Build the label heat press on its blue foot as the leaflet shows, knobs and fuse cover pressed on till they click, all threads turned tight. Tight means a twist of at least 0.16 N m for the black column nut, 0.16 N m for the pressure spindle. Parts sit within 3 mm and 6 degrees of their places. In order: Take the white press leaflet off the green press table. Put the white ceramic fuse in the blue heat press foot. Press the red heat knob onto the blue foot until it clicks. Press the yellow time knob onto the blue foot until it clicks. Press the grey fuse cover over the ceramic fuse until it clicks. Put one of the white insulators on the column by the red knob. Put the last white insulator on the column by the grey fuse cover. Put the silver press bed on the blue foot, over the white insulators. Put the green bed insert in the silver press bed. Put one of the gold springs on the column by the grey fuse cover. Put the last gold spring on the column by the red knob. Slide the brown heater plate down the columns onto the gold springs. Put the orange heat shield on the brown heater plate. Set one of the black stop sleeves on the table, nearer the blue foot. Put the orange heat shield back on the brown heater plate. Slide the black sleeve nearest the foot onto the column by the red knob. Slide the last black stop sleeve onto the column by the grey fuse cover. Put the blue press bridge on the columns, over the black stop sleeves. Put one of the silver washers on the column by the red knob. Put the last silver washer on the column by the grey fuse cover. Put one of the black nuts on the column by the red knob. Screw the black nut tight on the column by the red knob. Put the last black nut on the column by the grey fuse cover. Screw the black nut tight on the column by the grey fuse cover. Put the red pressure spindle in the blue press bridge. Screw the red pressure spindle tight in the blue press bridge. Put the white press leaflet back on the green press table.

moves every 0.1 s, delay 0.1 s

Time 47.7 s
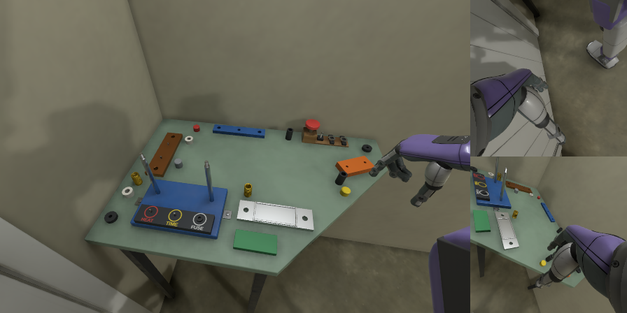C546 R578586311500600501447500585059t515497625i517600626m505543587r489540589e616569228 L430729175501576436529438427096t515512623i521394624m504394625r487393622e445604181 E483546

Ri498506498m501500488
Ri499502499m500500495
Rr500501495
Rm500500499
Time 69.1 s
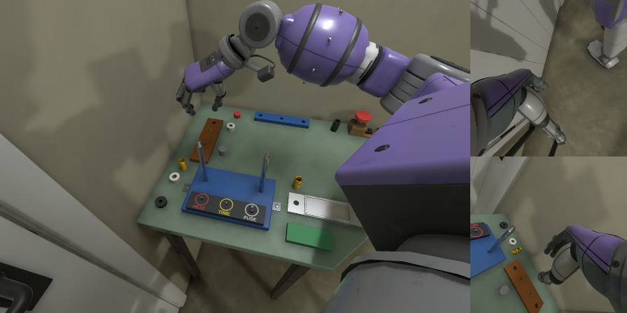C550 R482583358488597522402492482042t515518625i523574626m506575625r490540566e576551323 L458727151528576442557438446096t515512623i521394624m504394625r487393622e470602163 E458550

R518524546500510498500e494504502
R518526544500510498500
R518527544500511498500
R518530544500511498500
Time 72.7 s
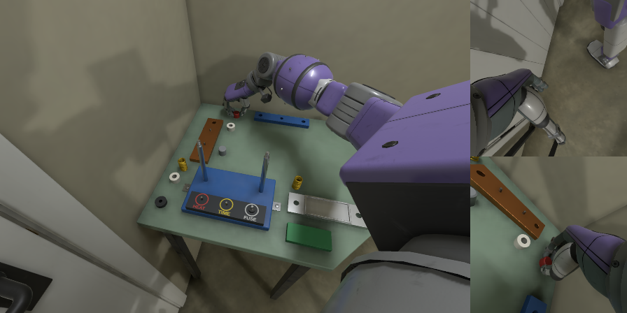C550 R502623402504598520403500523015t516532624i524562625m505562624r490540559e557564325 L458727151528576442557438446096t515512623i521394624m504394625r487393622e471602163 E458550

R502490497t499507498i499495498m501497499
R505480493t500506499i499495499m501498500r500501498
R509472485500498500500t500505499i499496499m500499500r500501499
R513468477500497500500t500508498m500498499r500502499e538480494
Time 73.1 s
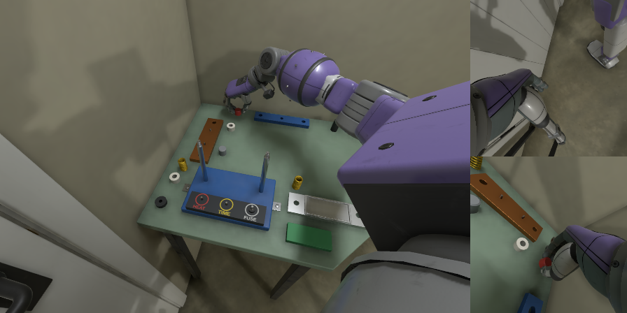C550 R504616398504598521402500522018t515530624i524562625m506563625r490542557e565561324 L458727151528576442557438446096t515512623i521394624m504394625r487393622e471602163 E458550

R514464471500496500500t501509497m500497498
R513462467499495500500t501511497i499494498m500495498
R510462464499495500500t501512497i499492498m500494499
R507460462499495500500t502516495i499490497m500492498
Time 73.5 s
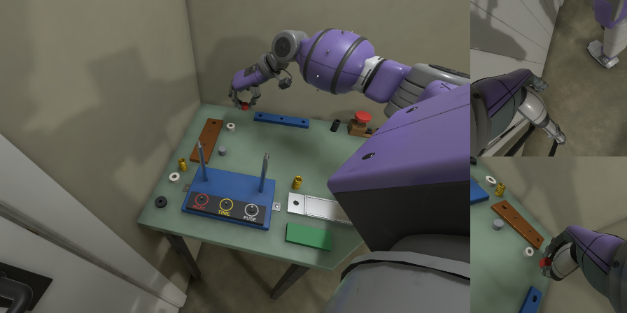C550 R509602387503598521401500516017t515531624i524562625m506563625r490543556e578553321 L458727151528576442557438446096t515512623i521394624m504394625r487393622e470602163 E458550

R503462461499495500500t502518495m500492497
R501463460499495501500t502515495i498492497m500493497
R497466458499494501500t501512497i498493498m500494498
R494467456499494500500t501509497i499495498m500496498
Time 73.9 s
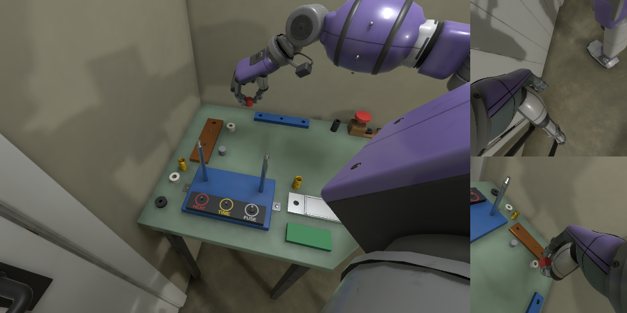C550 R510585368501598522400500508016t515531624i524562625m506562625r490543556e592532315 L458727151528576442557438446096t515512623i521394624m504394625r487393622e470602163 E458550

R490469455499494500500t501508498i499495499m500497499
R487473456499494500500t501507498i499496499
R483477454499493501500t501509498i499495499
R481482453499493501500
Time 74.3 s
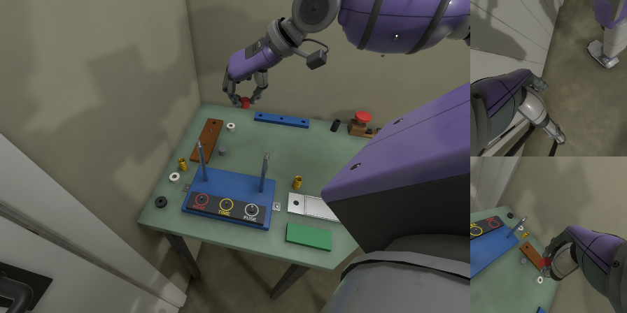C550 R505574351500598522400500501017t515530624i524562626m507563625r490543556e595522311 L458727151528576442557438446096t515512623i521394624m504394625r487393622e470602163 E458550

R478490453499493500500
R474498454499493500500t500508498
R472509456499492500500t500507499i499496499
R473519460500492500500t500506499m500497499r500499501e476550518
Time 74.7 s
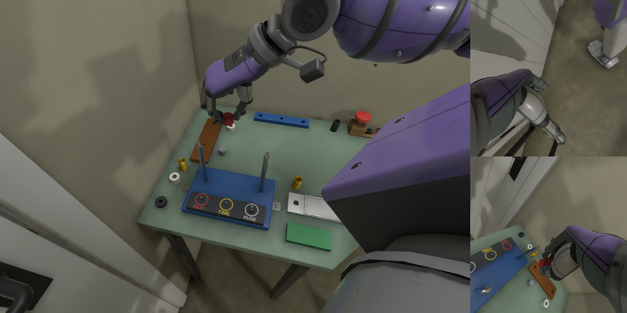C550 R495571331498598521400500490017t515530624i524562626m507563625r490543556e594527313 L458727151528576442557438446096t515512623i521394624m504394625r487393622e470602163 E458550

R475529467500493500500t501505499i499497499m500498499r500499502
R477537472499493501500t501504499r500499503
R481545478499494501500t501503499i499498499m500499499r500499503
R485547483500494500500m500499500r500499503
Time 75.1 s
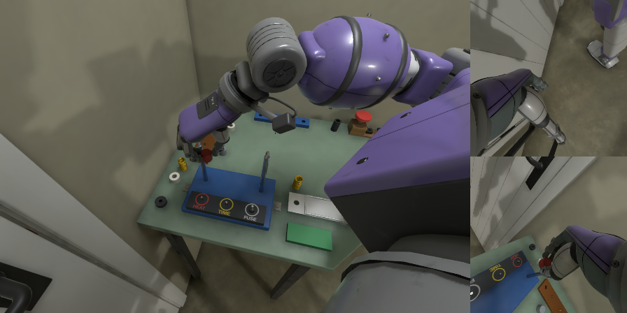C550 R485584318495598520402499480018t515529625i524562626m506563625r490542559e584546319 L458727151528576442557438446096t515512623i521394624m504394625r487393622e471602162 E458550

R489546489500495500500
R492543492500496500500t500508498i500496499m500498499
R495536496500497500500t501512497i499494498m500495498r500500499
R497528498500497500500t501512497r500501497
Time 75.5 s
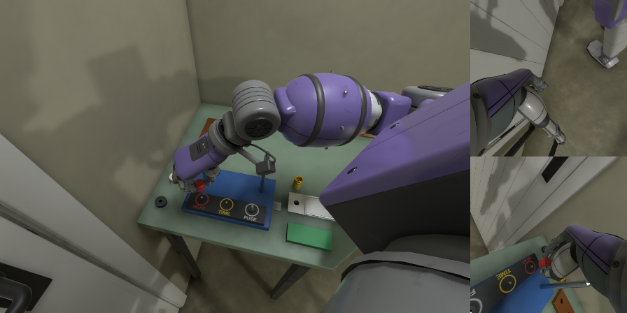C550 R480605313494598519404500473017t515530624i524562625m506563625r490541561e579561317 L458727151528576442557438446096t515512623i521394624m504394625r487393622e471602162 E458550

R498515499t501512497i499493498
R500506500r500501497
R500500500
Rt501511497i499494498
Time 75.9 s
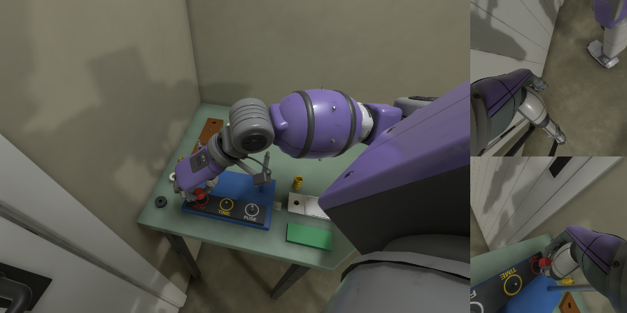C550 R480609313494598519404500471017t516530624i524562625m507563625r490542557e579563316 L458727151528576442557438446096t515512623i521394624m504394625r487393622e471602162 E458550

Rt501509498i499495499r500501499
Rm499496499
R501501501t500508498i499496499
R502504501501500500500t500504499i499497499m500498499r500499501
R502507501r500499502
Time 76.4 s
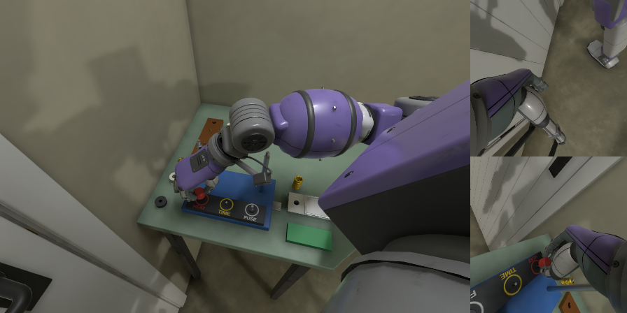C550 R480609313494598519404500471017t516530624i525562626m506562625r490543556e579562316 L458727151528576442557438446096t515512623i521394624m504394625r487393622e471602162 E458550

R501508500t500504499r500499503
R500508500r500499503
R500509500t501505499
R500507500t501506499
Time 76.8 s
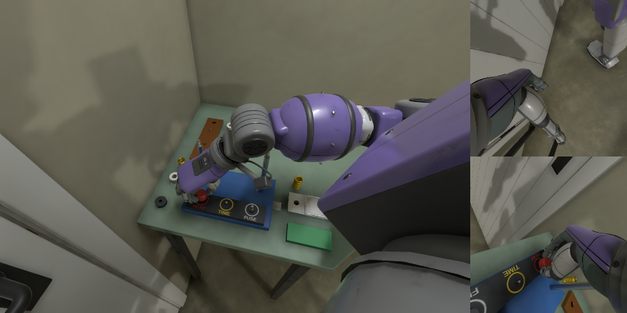C550 R480612313494598520404500471018t515529624i524562626m506562625r490542559e579563315 L458727151528576442557438446096t515512623i521394624m504394625r487393622e471602162 E458550

hold
hold
hold
Rt501513496i499494498m500495498
Rt502523492i498489496m499490496
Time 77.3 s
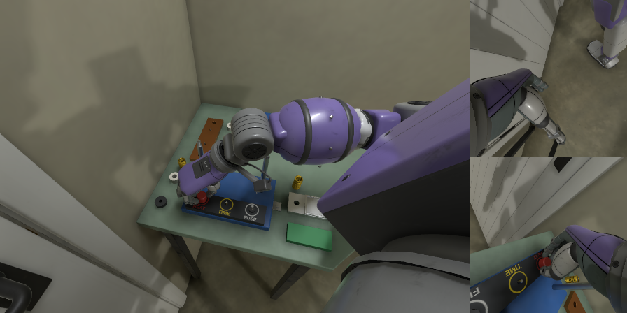C550 R480614313494598520404500471018t516530625i524562626m506563625r490541560e579564315 L458727151528576442557438446096t515512623i521394624m504394625r487393622e471602162 E458550

Rt503531487i497485494m499486494r500501498
hold
R500502500i497485495r500501497
R500504500
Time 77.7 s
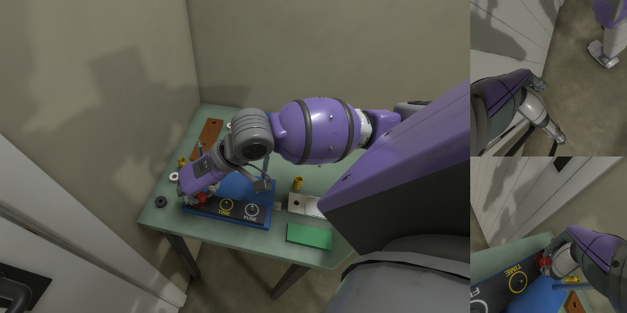C550 R480614313494598520404500471015t516532624i524561625m506562624r490542558e579564315 L458727151528576442557438446096t515512623i521394624m504394625r487393622e471602162 E458550

R500506500
R500508500t503530487i497483494m500485494r500500499
R500511500t503534484i496481493m500484492
R500513500t504537481i496480492m499482491
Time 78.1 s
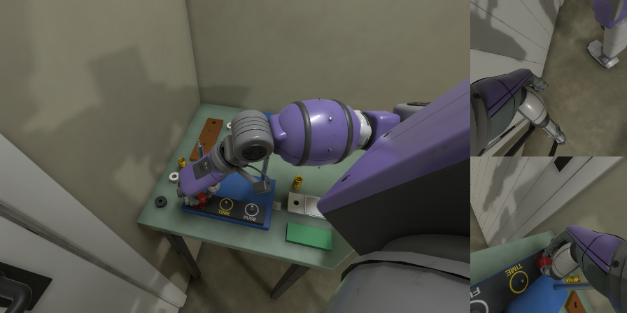C550 R480615313493598521404499471014t516532624i525560625m506561624r490543556e579565315 L458727151528577442557438446096t515512623i521394624m504394625r487393622e471602163 E458550

R501513501t504539481i496481492
Rt505539481m499484492
hold
Rt505538481i497483493m501486493
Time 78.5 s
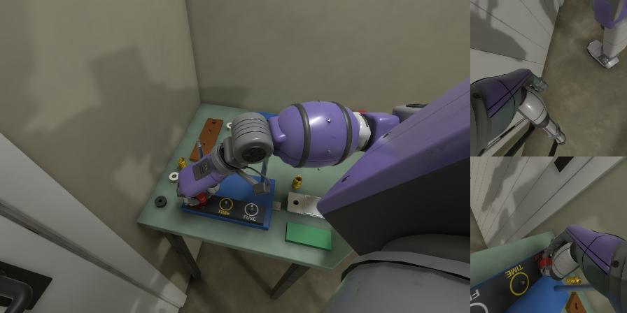C550 R479615313492598520404498471013t515530624i524558624m504559623r490543556e579565315 L458727151528577442557438446096t515512623i521394624m504394625r487393622e470602163 E458550

Rt505537483i497484494
Rt504536483i497485494m501487494
Rt504535484
R502511501t504534485i497486495m500488495
R502508501
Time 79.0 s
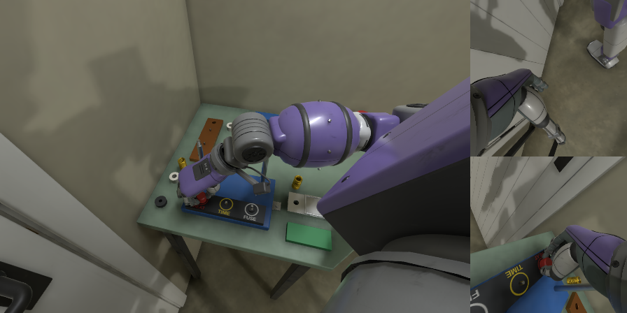C550 R479615313492598520404498471014t515530624i524558624m506559623r490543556e579565315 L458727151528577442557438446096t515512623i521394624m504394625r487393622e471602163 E458550

R502505501
R501502502
R501499501
R501496501t504532486
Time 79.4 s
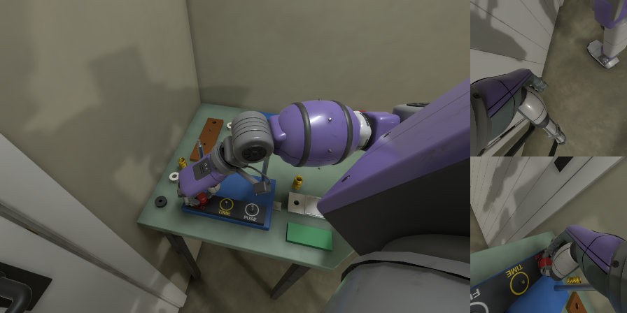C550 R480615313493598520404499471014t515530624i524559625m505560624r490543556e579564315 L458727151528576442557438446096t515512623i521394624m504394625r487393622e471602162 E458550

R500496501t503531487
Rt503529489i497484494m501487494
Rt502527489i497485494m501488494
Rt502526490
Rt502525490i498486494m500489494
Rt501513496i499493497m500494497
R500499500t499500500i499500500m500499500
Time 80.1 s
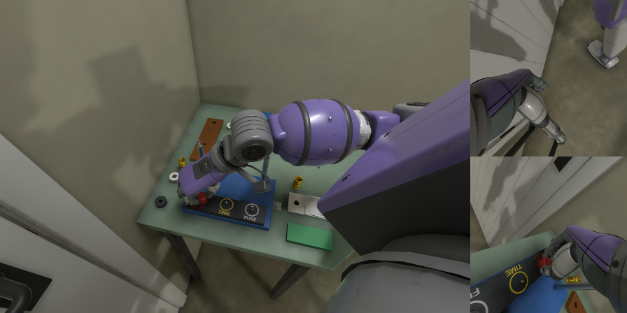C550 R480615313494598520404500471016t516530624i524561625m506561625r490543556e579564315 L458727151528576442557438446096t515512623i521394624m504394625r487393622e471602162 E458550

Rt499499500i499501500m500501500
R501500500t499499500i499501500m500501500
Rt500499500i500502500m500502500
Rt500498500i500502500m500502500
Rt500493500i500508500m500509500r500499504
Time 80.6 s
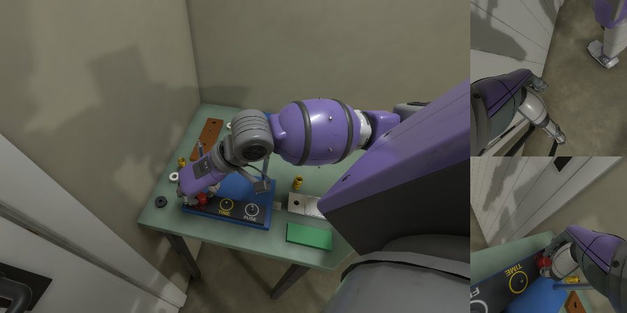C550 R480614313494598520404500471022t516528625i524564626m506564625r490543556e579564315 L458727151528576442557438446096t515512623i521394624m504394625r487393622e471602162 E458550

Rt499491500i500513499m500512500r500499505
R500495500i500509500m500509500r500499505
R500484500i500504500r500499505
R503470500500501500500r500499505
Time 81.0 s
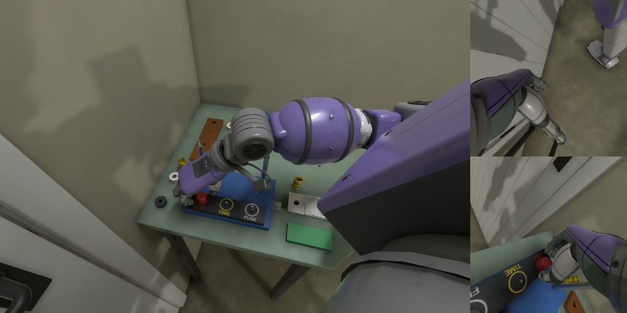C550 R480611313494598520404500471041t515519625i524575626m506575625r490541562e579563315 L458727151528576442557438446096t515512623i521394624m504394625r487393622e471602162 E458550

R509458501499502500500i500499500
R514450502
R517448502498502499500
R520449502498502499500
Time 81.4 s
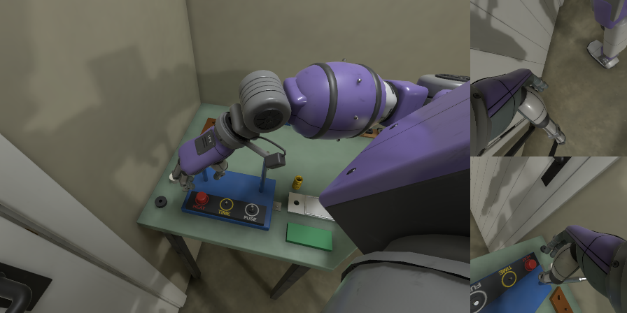C550 R484595314494598520404500473041t515519625i524575626m506575625r490541566e583554318 L458727151528576442557438446096t515512623i521394624m504394625r487393622e471602162 E458550

R523450503498502499500
R528452504498502499500
R531455504497502499500
R534460504497502499500e529420458
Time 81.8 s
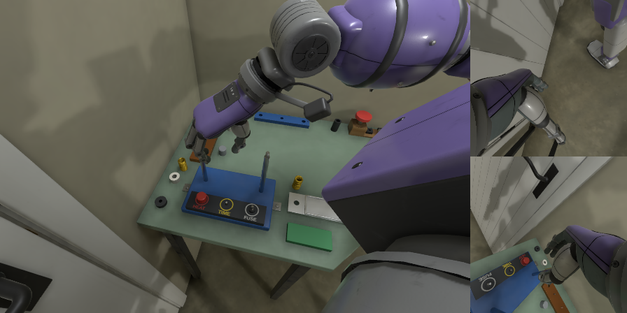C550 R495574315496598517403500476041t515519625i524575626m506575625r490541566e592531315 L458727151528576442557438446096t515512623i521394624m504394625r487393622e471602162 E458550

R538463506498503500500e527439448
R542467507498503500500
R547472507497503500500
R550479507497503500500
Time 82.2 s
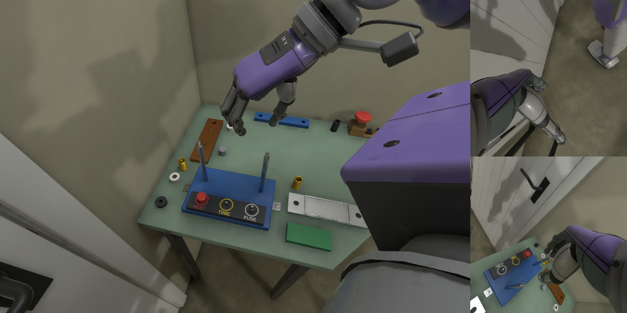C550 R512559317497599515402500480041t515519625i524575626m506575625r490541566e604505294 L458727151528576442557438446096t515512623i521394624m504394625r487393622e470602163 E458550

R553484508497503499500
R554492508497503499500
R555499508497503499500
R554505508498502499500
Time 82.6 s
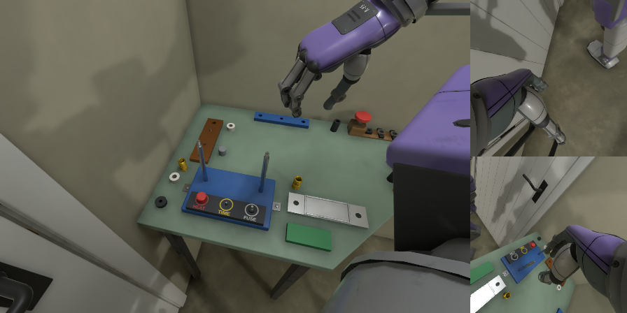C550 R534553319497599511401499484041t515519625i524575626m506575625r490541566e612504273 L458727151528576442557438446096t515512623i521394624m504394625r487393622e470602163 E458550

R555511508498502498500e509518474
R553516507498503498500e507519480
R551521507498503499500e504513483
R549526507498502499500
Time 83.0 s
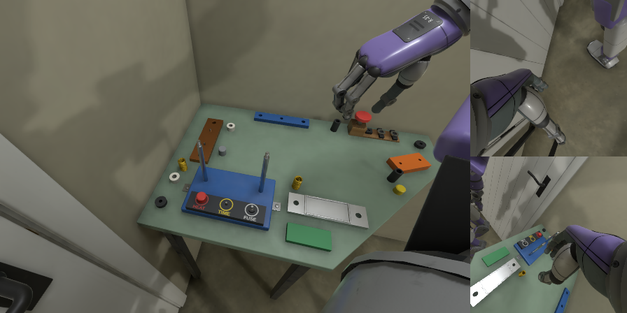C550 R556558322498600508401499488041t515519625i524575626m506575625r490541566e615511261 L458727151528576442557438446096t515512623i521394624m504394625r487393622e470602163 E458550

R548529507498502498500
R546532506498502498500
R543534506498502499500
R541537505498502499500
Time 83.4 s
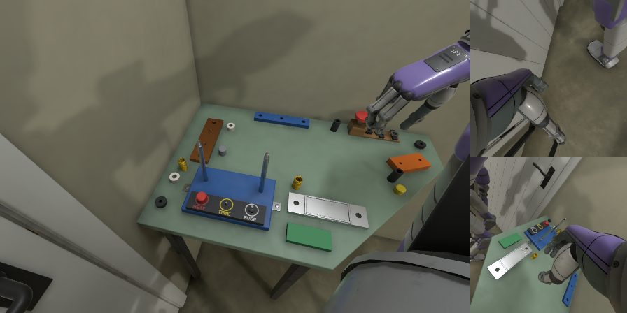C550 R576571324499600506400499491041t515519625i524575626m506575625r490541566e616515257 L458727151528576442557438446096t515512623i521394624m504394625r487393622e471602163 E458550

R539539505498502499500
R537540505
R535542505499502499500
R533543504499502498500
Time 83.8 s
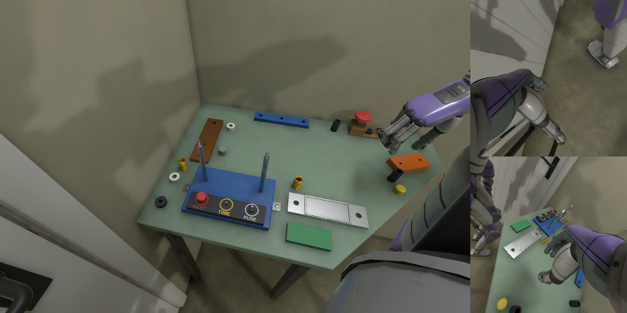C550 R594590327498600503400499494041t515519625i524575626m506575625r490541566e617523261 L458727151528576442557438446096t515512623i521394624m504394625r487393622e470602163 E458550

R530544504499502498500
R526541504499501499500
R523537503499501499500
R518531503499501499500
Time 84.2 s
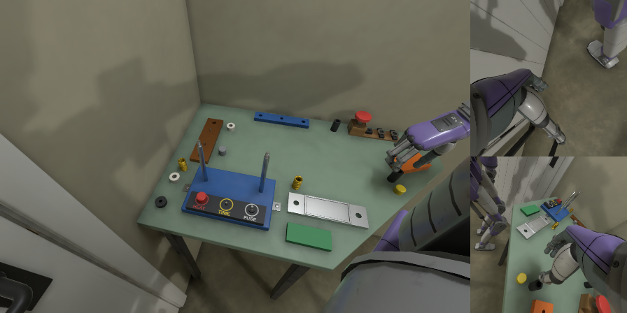C550 R605605328499600501400499496041t515519625i524575626m506575625r490541566e617529266 L458727151528576442557438446096t515512623i521394624m504394625r487393622e470602163 E458550

R514526502
R510518501500501500500
hold
hold
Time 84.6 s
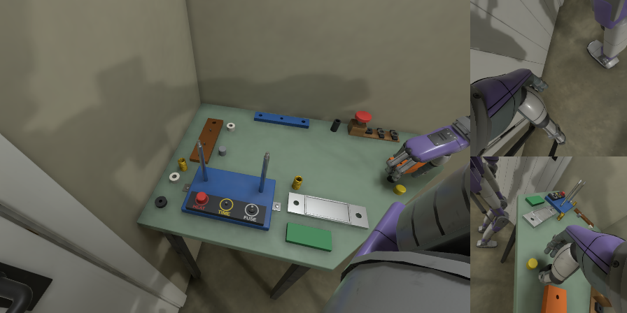C550 R610615328499600500400499497041t515519625i524575626m506575625r490541566e616535271 L458727151528576442557438446096t515512623i521394624m504394625r487393622e470602163 E458550

R500500500500500499500
hold
R499503495
R499509486
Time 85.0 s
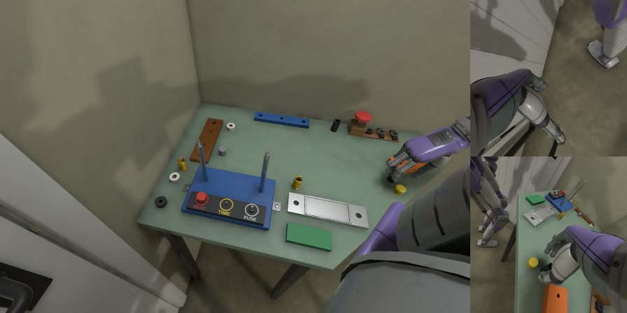C550 R610615328500600500400500497041t515519625i524575626m506575625r490541566e616535271 L458727151528576442557438446096t515512623i521394624m504394625r487393622e470602163 E458550

R500513484
R500513491
R500512498
R500511500
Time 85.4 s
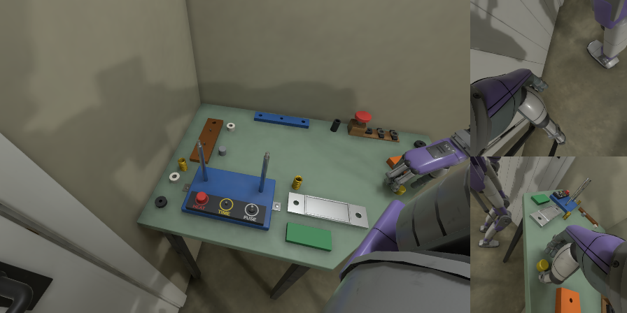C550 R610620324500600500400500497041t515519625i524575626m506575625r490541566e617536268 L458727151528576442557438446096t515512623i521394624m504394625r487393622e470602163 E458550

R500509500
hold
hold
hold
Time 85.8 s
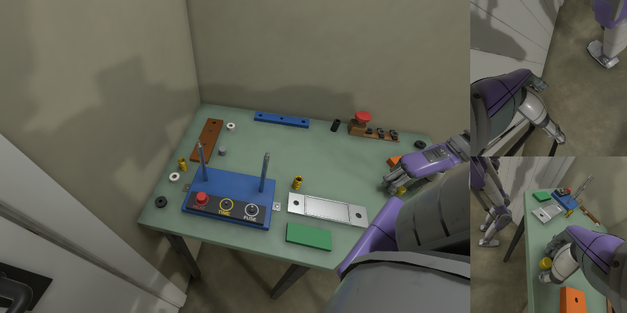C550 R610623324500600500400500497041t515519625i524575626m506575625r490541566e616538268 L458727151528576442557438446096t515512623i521394624m504394625r487393622e471602163 E458550

Rt500506500i500494500m500494500
Rt500512500i500488500m500489500
Rt500506500i500494500m500494500
Rt501512497i499494498m500495498r500500499
Rt500501500i500497500m500498500r500500501
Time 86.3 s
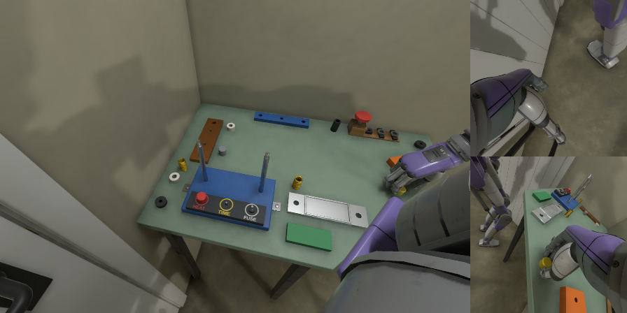C550 R610623324500600500400500497024t515527625i524566626m506567625r490541566e616538268 L458727151528576442557438446096t515512623i521394624m504394625r487393622e471602163 E458550

Rt500504499i500497500m500497500r500500501
Rt502516495i499490497m499492497r500500498
Rt504531487i498485494m499486493
Rt504532486i497484494m499486493r500500497
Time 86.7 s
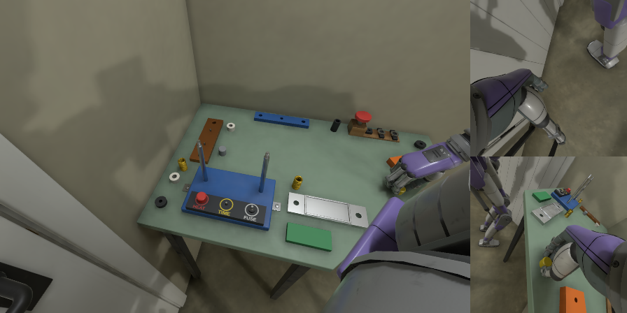C550 R610623324500600500400500498016t515532623i524563625m506563624r490541564e616538268 L458727151528576442557438446096t515512623i521394624m504394625r487393622e470602163 E458550

Ri497483494m500486494r500500497
Rt502523491i498487496m500489496r500500497
Rt502521492m500490497r500500497
Rt502519493i498488496m500491497r500500497
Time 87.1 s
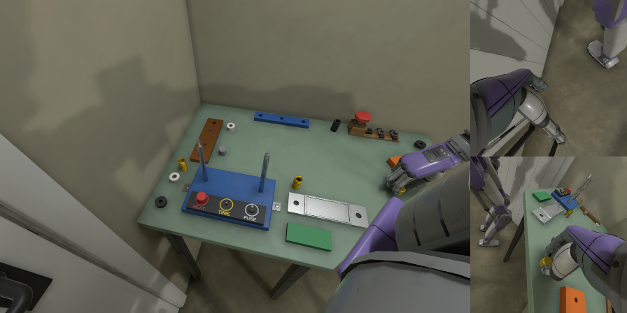C550 R610623324500600500400500498015t515533623i524563625m506563624r490541561e616538268 L458727151528576442557438446096t515512623i521394624m504394625r487393622e471602163 E458550

R498495500500499500500t501515495i498490497m500493497
R496485500t501513496i498492497m500494497r500501497
R489474498500498500500t501511497i498493498m500495498
R478466497500496500500t501511497
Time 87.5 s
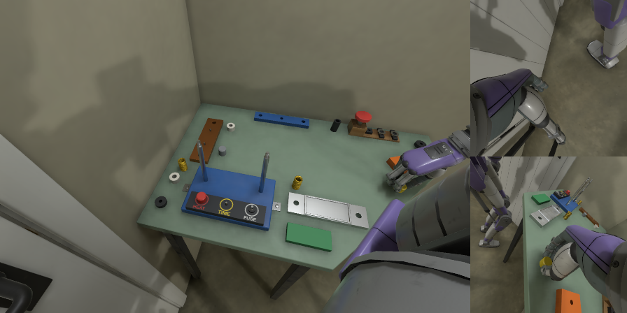C550 R608617323500600500400500496016t515532624i524563625m506563624r490541557e617534266 L458727151528576442557438446096t515512623i521394624m504394625r487393622e470602163 E458550

R469463496500494500500t501514496i499492498r500501499
R463463495500494500500t502518494i499490497m500493498
R458464495500495501500t502521492i498488496m500491497r499501499
R456467494499495501500
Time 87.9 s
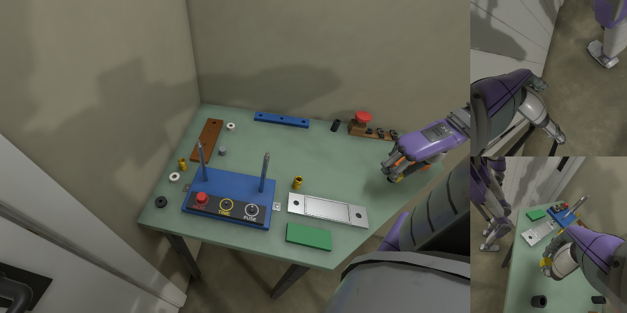C550 R592601322501600501401501488016t515532623i524563625m506563625r490542556e617525261 L458727151528576442557438446096t515512623i521394624m504394625r487393622e471602163 E458550

R455470495499495501500t502519493
R452471495500495501500i498489496
R451474494500495501500t502518494m500492497
R451476494500495501500
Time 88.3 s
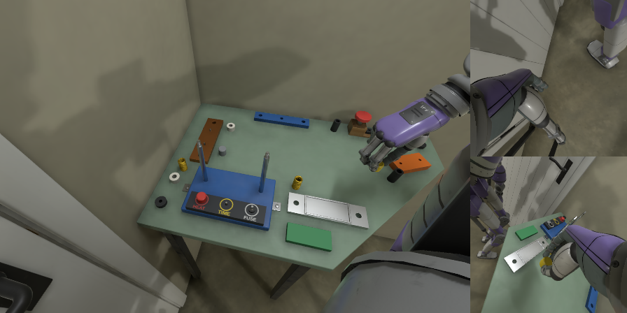C550 R575590319501600500402501481016t515532623i523563625m506563625r489543556e617521261 L458727151528576442557438446096t515512623i521394624m504394625r487393622e471602163 E458550

R449478494500495501500t501513496i499491498m500494498
R448480494500495501500t501515495i499490497m500493497
R447484493500495501500t501516495
R446487493500495501500t501515495
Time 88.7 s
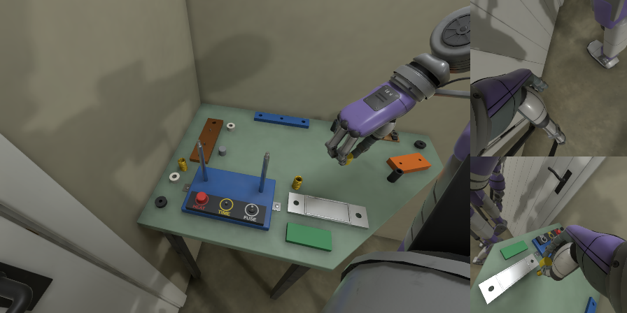C550 R553581317501600501404501474016t515532624i524563625m506563625r489543556e616518266 L458727151528576442557438446096t515512623i521394624m504394625r487393622e471602163 E458550

R446490493499495501500t501514496i498491497m500494498
R446493494499495501500i498492497
R446498494500494501500
R446504494501494500500m500495498
